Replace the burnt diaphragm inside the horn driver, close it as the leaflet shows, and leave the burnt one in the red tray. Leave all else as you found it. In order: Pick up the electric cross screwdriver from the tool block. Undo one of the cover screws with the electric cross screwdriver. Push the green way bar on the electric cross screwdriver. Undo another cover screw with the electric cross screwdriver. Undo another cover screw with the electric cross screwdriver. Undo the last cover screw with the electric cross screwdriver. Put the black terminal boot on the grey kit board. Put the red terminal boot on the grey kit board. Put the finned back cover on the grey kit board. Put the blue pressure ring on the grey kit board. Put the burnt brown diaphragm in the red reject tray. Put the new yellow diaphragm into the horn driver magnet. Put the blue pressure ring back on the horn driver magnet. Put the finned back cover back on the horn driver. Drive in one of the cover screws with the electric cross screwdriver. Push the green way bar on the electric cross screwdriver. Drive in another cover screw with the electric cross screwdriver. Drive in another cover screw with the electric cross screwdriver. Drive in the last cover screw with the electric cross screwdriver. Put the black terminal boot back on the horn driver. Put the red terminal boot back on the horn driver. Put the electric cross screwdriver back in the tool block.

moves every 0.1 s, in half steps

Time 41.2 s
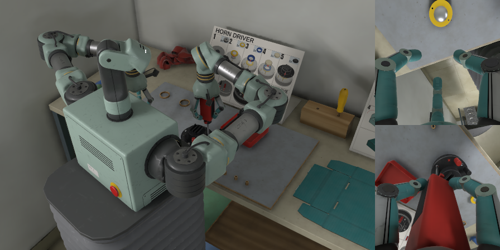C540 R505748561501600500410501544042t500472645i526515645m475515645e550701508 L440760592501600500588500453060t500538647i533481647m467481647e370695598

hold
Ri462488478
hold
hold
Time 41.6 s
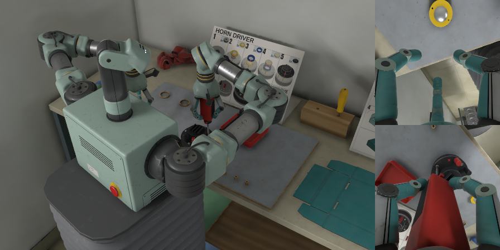C540 R505748561501600500410501544042t500473645i526515645m475515645e550701508 L440760592501600500588500453060t500538647i533481647m467481647e370695598

hold
hold
hold
R501514496
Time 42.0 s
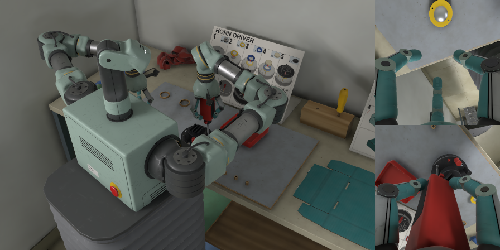C540 R505748561501600500410501544042t500473645i526515645m475515645e550701508 L440760592501600500588500453060t500538647i533481647m467481647e370695598

R500514494
hold
hold
R501514496
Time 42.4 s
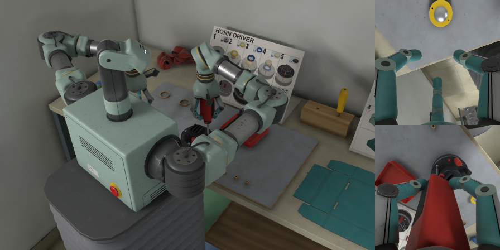C540 R505748561501600500410501544042t500473645i525515645m475515645e550701508 L440760592501600500588500453060t500538647i533481647m467481647e370695598

Rt500524487i467480479m534481479
hold
R501514496
hold
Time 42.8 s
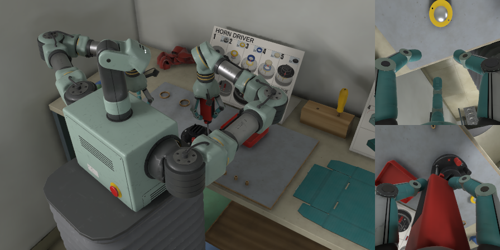C540 R505748561500600500410500544041t500473644i526514645m475514645e550701508 L440760592501600500588500453060t500538647i533481647m467481647e370695598

R501512496
hold
hold
hold
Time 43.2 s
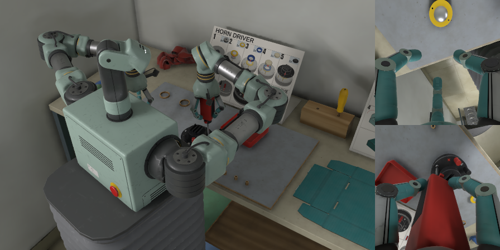C540 R505748561500600500410500544041t500473644i526514645m475514645e550701508 L440760592501600500588500453060t500538647i533481647m467481647e370695598

hold
hold
R501512496
hold
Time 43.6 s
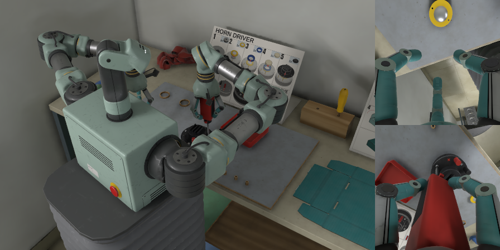C540 R505748561500600500410500544041t500473644i526514645m475514645e550701508 L440760592501600500588500453060t500538647i533481647m467481647e370695598

hold
hold
hold
hold
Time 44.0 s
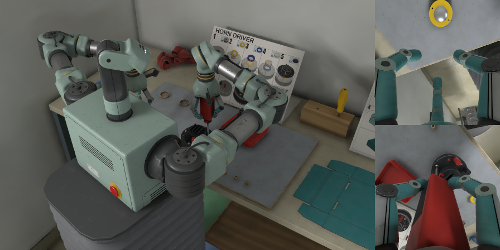C540 R505747561500600500410500544041t500472644i526514645m474513645e550700508 L440760592501600500588500453060t500538647i533481647m467481647e370695598

hold
hold
hold
hold
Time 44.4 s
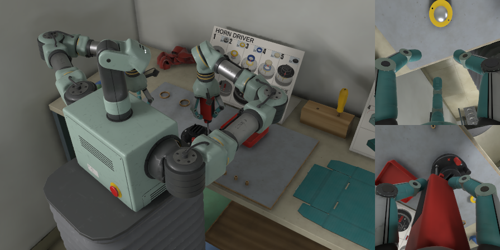C540 R505747561500600500410500544041t500472644i526514645m475514645e550700508 L440760592501600500588500453060t500538647i533481647m467481647e370695598

hold
hold
hold
hold
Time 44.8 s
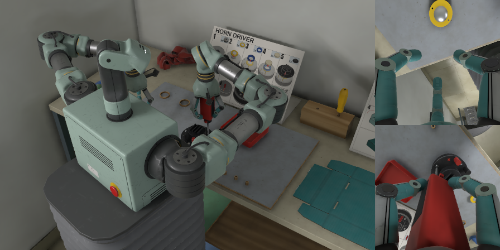C540 R505747561500600500410500544041t500472644i526514645m475514645e550700508 L440760592501600500588500453060t500538647i533481647m467481647e370695598

hold
hold
R501512496
R501504496
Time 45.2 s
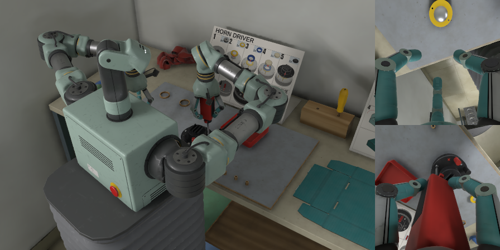C540 R505747561500600500410500544041t500472644i526514645m475514645e550700508 L440760592501600500588500453060t500538647i533481647m467481647e370695598

R501494496
R500480494
R500464494
R498438493
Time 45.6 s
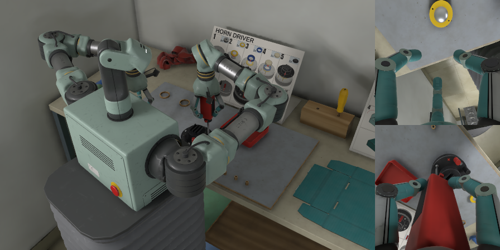C540 R505746561500600499410501544041t500472644i526513645m475513645e550699508 L440760592500600500588500453060t500538647i533481647m467481647e370695598

R494416494
R481400493
R463396492
R435422487e462456525
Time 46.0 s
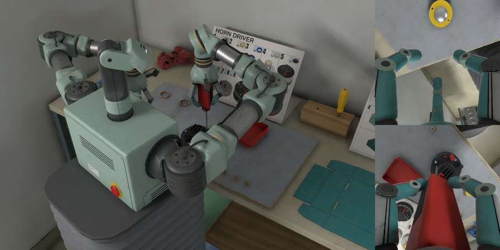C540 R503731561501600499410501544041t500472644i526513645m475513645e548687509 L440760592500600500588500453060t500538647i533481647m467481647e370695597

R412460482
R415516482
R435560484
R463582489
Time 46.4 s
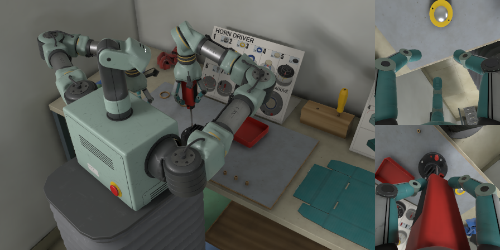C540 R489730558501600499410501544041t500472644i526513645m475513645e541689515 L439760592501600500588499453060t500538647i533481647m467481647e370695598

R484578493
R497560494
R498540496 L501496496
R498520496
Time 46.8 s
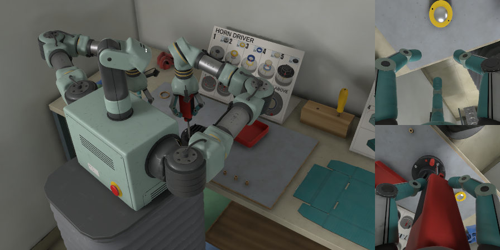C540 R487742558501600499410501544041t500472644i526513645m475513645e541698516 L440760592500600500588500453060t500538647i533481647m467481647e370695598

hold
hold
hold
R500502497501500501500
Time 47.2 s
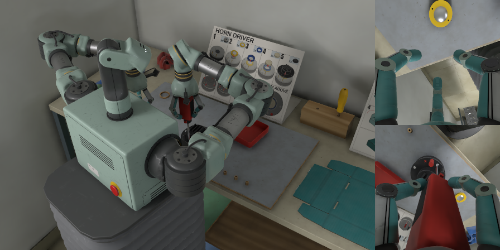C540 R487744558501600499410501544041t500472644i526513645m475513645e541699516 L440760592501600500588500453060t500538647i533481647m467481647e370695598

R500506497
R500506497
R500506497
R500506497
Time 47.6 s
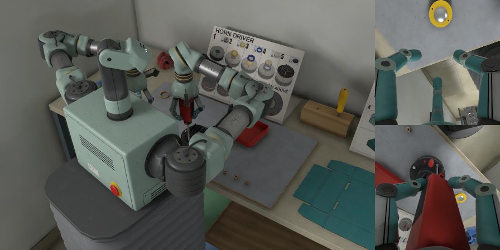C540 R487746558500600500410500544041t500472644i526513645m475513645e541701515 L440760592500600500588500453060t500538647i533481647m467481647e370695598

R500508497
R500510497
R500510497
R500510497
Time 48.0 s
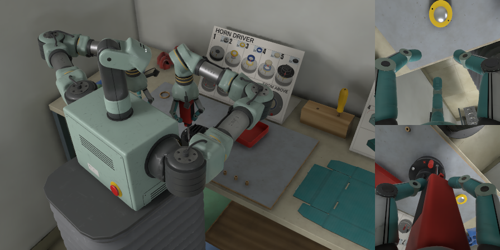C540 R487748558500600500410500544041t500472644i526513645m475514645e541702515 L440760592500600500588500453060t500538647i533481647m467481647e370695598

R498510496
R500510494
R501514496500500500500
hold
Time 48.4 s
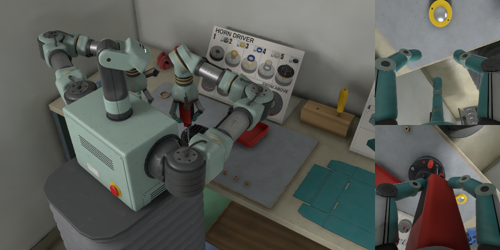C540 R487748558500600500410500544041t500472644i526514645m475513645e541703515 L440760592501600500588500453060t500538647i533481647m467481647e370695598

hold
hold
hold
hold
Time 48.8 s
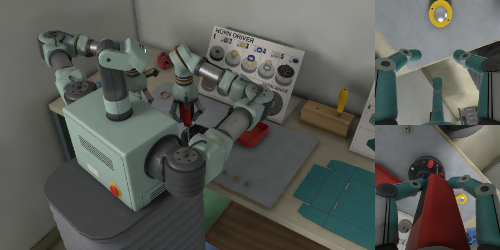C540 R487748558500600500410500544041t500472644i526513645m475513645e541703515 L440760592501600500588500453060t500538647i533481647m467481647e370695598

hold
R501516496
hold
hold
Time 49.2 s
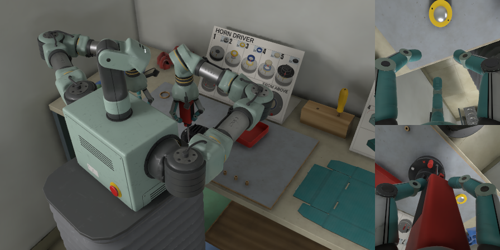C540 R487748558500600500410500544041t500472644i526513645m475513645e541703515 L440760592501600500588500453060t500538647i533481647m467481647e370695598

hold
hold
R501516496
hold
